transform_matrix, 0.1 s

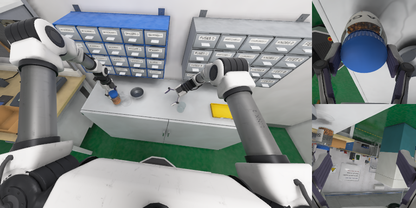R 580 -24 153, -32 74 -59, -81 -53 -23, 96. L 586 398 143, 0 1 -100, 95 -30 0, 67. Camera 128 10 767, 54 6 -84, 12 -99 0
right matrix: 0.485 -0.814 -0.320 0.580 -0.410 -0.534 0.740 -0.024 -0.773 -0.227 -0.592 0.153; gripper: 0.096
left matrix: 0.297 0.955 -0.001 0.586 0.955 -0.297 0.006 0.398 0.006 -0.002 -1.000 0.143; gripper: 0.067

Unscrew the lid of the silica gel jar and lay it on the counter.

right matrix: 0.397 -0.868 -0.298 0.582 -0.380 -0.451 0.807 -0.005 -0.835 -0.207 -0.509 0.154
left matrix: 0.457 0.890 0.001 0.584 0.890 -0.457 -0.003 0.342 -0.002 0.002 -1.000 0.154; gripper: 0.057
